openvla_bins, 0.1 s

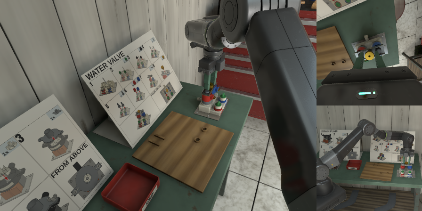R 205 -85 873, 7 78 62, 67 -50 55, 33. Camera 596, -7 -78 -62

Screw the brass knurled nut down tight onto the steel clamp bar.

128 128 128 128 127 127 0
